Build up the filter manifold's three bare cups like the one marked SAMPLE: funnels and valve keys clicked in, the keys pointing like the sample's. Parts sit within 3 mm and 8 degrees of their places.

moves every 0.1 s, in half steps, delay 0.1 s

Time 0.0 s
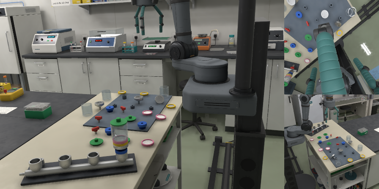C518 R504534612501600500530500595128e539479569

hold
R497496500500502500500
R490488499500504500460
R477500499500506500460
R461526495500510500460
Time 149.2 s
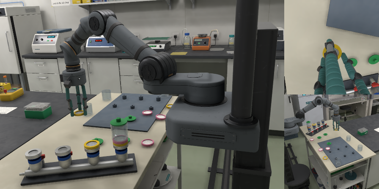C518 R419613552500600500581500559052e461512520

hold
hold
R501488493
R500474484
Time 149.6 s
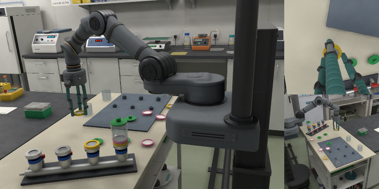C518 R420613553500600500581500559052e461512521

R504468456
R506468423
R506472399
R507476392
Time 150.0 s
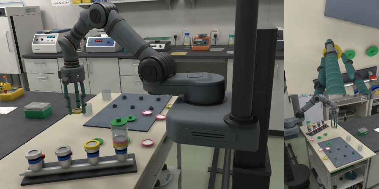C518 R420606538499600500581501559052e464503509

R508480390
R507482392
R507484389498498499500
R508484387
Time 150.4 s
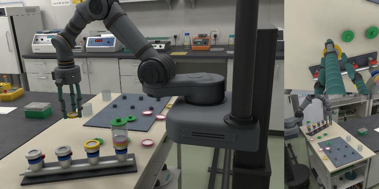C518 R421602517499600500581500559052e466497497

R507486389
R507488389
R507490389
R507490389
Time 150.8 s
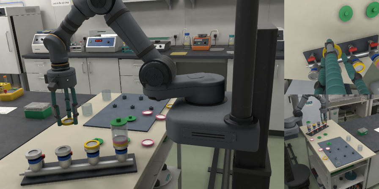C518 R423599490500600500580500560052e470492477

R507492397
R506498405
R506506417
R504514432
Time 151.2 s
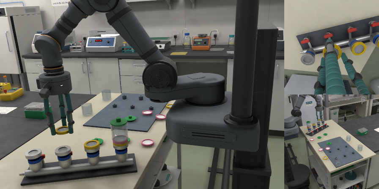C518 R424598472500600500580500560052e472491468

R503524457
R502530480500498500500
R500526494
R498516499
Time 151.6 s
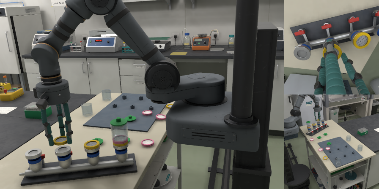C518 R424603463500600500580500560052e471492462

R500508500
hold
hold
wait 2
R500506500
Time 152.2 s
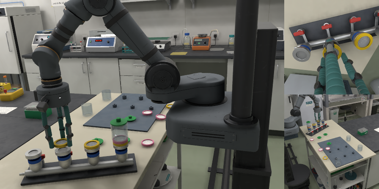C518 R424605463500600500580500560052e469493461

R499514502
R499520502
R502520501
R502514501
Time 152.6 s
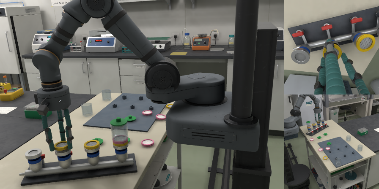C518 R424608464500600500580500560052e468494462

R500510500
hold
hold
R499502502
R499502502500500500515
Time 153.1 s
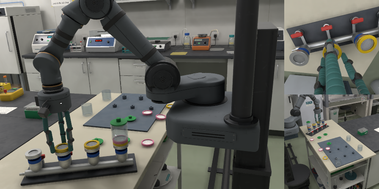C518 R424610464500600500580500560052e467495462

R499502502500500500514
hold
hold
hold
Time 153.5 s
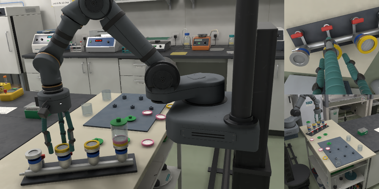C518 R424610464500600500580500560066e467495462

hold
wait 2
R500486500
R503472503
R512464516
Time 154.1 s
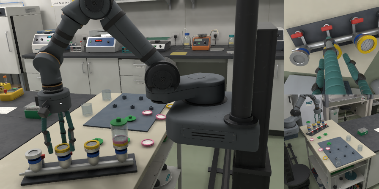C518 R424609464500600500580500560066e467495462

R525466535
R541478562
R555492583
R563502589500498500500
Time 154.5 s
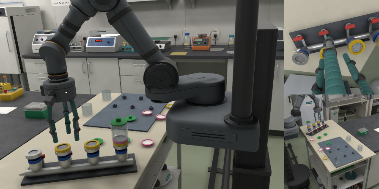C518 R429602471500600500580500560066e474490466

R564506591
R563508589
R563510589
R563510589
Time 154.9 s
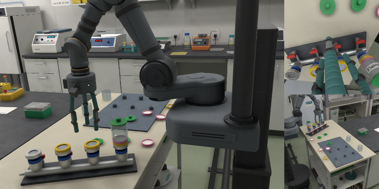C518 R443603490499600500579501561066e482486477

R564510591501498498500
R564512591
R563514589
R563512589
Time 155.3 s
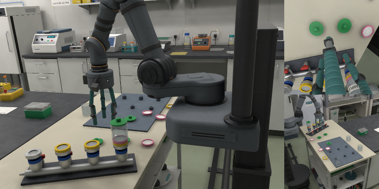C518 R459606512499600500578501562066e488484493

R563512589e517506557
R563514589503498497500e517508560
R563514589e520508568
R564514591e526508571
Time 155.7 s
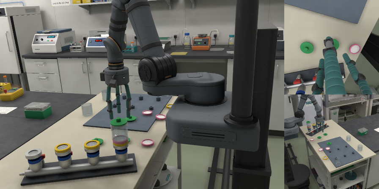C518 R471608529499600500578501563066e491485503

R566514592e527510572
R564514588
R561514588501498498500
R563514589
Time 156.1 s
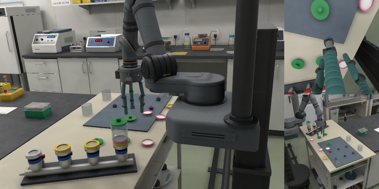C518 R485612548500600500578500563066e497487519

R563514589
R563516589
R563516589
R563516589
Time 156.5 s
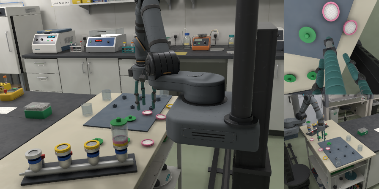C518 R498615567500600499577500564066e505491535

R561516588502498501500
R561516588
R563516589
R563518589501498498500
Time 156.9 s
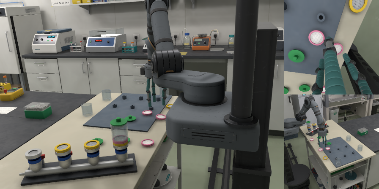C518 R512618586500600499576501565066e515498550

R561518588
R558520583
R555522577
R542526561
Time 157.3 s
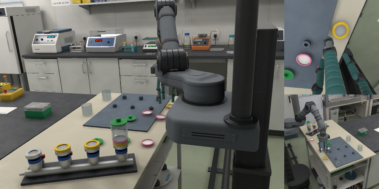C518 R526623605500600499576501565066e525507564

R531526546
R516524524
R505520510
hold
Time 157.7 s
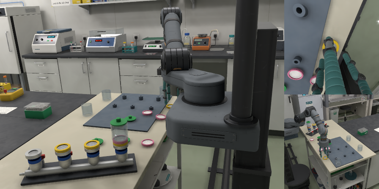C518 R533628615500600499576501565066e530515572

hold
R500500500
hold
R498502499
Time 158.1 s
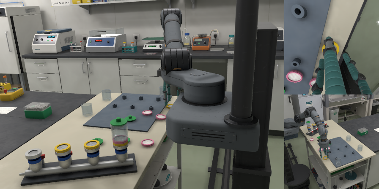C518 R533629615500600500576500565066e530515572

R497508500
R494514500
R496520502502498501500
R499524502
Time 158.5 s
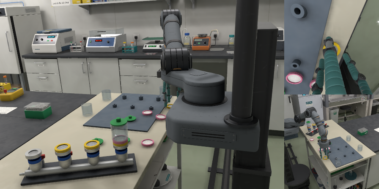C518 R532632615500600500576500565066e530516572

R501520498500500500500
R500512500
hold
hold
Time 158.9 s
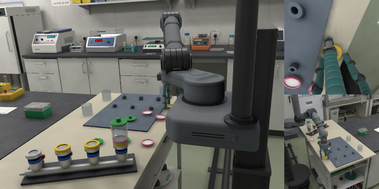C518 R532635615500600500575500566066e530519574

R500500500500500500478
hold
hold
hold
hold
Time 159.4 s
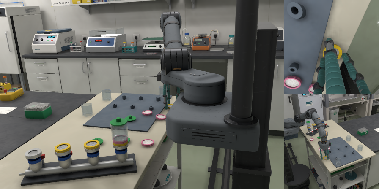C518 R532635615500600500575500566055e530519574

hold
hold
hold
hold
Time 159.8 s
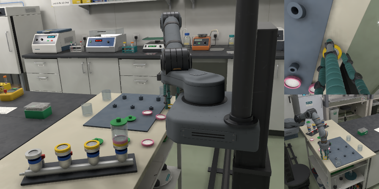C518 R532635615500600500575500566052e530519574

hold
R500488500500500500490
R497476497
R486468483
R475470468
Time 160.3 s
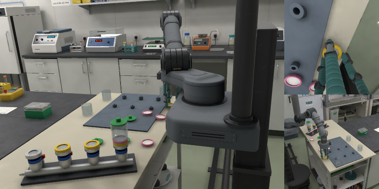C518 R532633615500600500575500566052e530517573

R474478469
R480488477
R491496489
R498500496
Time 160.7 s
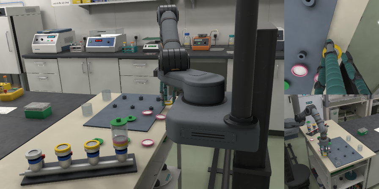C518 R527628609500600500575500566052e526511568

hold
hold
R494488495
R486478485
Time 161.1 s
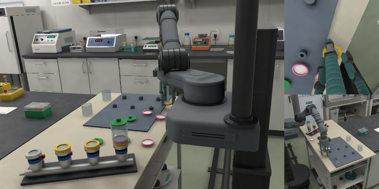C518 R527628608500600500575500566052e526511568

R469472462500502500500
R451472441
R437474426
R432478419
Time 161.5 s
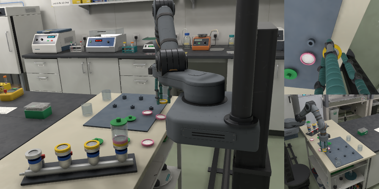C518 R519622599500600501576500565052e521505561

R431482418
R431482415497502500500
R431482415
R429482417
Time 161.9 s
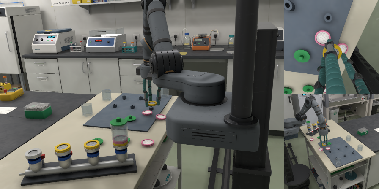C518 R503617581500600501577500564052e510497548

R431484418
R429484417
R431484418499502502500
R429484417
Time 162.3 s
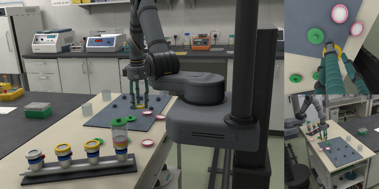C518 R488614564500600500577500564052e500492533

R431484418
R429484417498500499500
R431484415
R429484417499502502500
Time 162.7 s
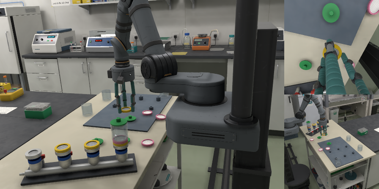C518 R473610546500600500577499563052e492489518

R429486417499502502500
R431486418
R429486417
R428486416
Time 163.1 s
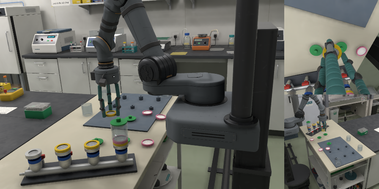C518 R455607526500600500578499563052e484487501

R428484416499502502500
R431486415
R432488417
R429486417
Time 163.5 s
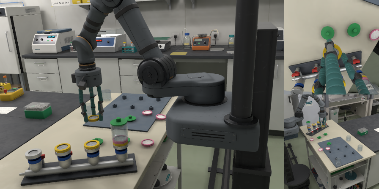C518 R442604510501600500579499562052e479488491

R428486416499500502500
R429488414
R429490417
R429490417499500502500
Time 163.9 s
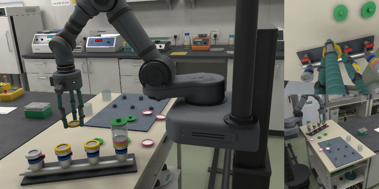C518 R426601492501600500579499561052e472491481

R431490418499502502500
R429492417
R435496422
R438500428
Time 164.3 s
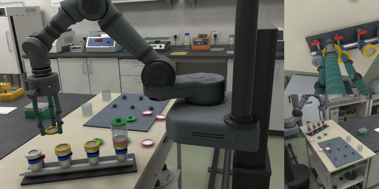C518 R411599475501600500579499561052e463496471

R448504438
R457510449
R471518467
R483526483499502502500
